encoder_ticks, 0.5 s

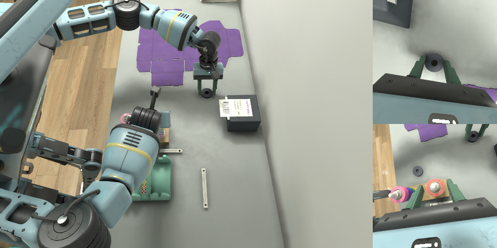R joints 138 23 -111 105 -67 38 -18, 470 50 132, 0 58 -81, 100 0 0, 58. L joints 117 31 -99 57 -73 73 -68, 657 245 18, 0 -26 -97, -100 0 0, 46. Torso joints 353. Base. Camera 574 -431 882, 0 52 -85, 100 -1 -1
3616,2305,787,3248,1284,2483,1838,58,3377,2405,919,2694,1222,2876,1273,46,353,0,0,2048

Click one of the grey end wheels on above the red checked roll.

3654,2393,804,3323,1301,2519,1829,58,3437,2446,910,2818,1222,2890,1361,34,351,0,0,2048
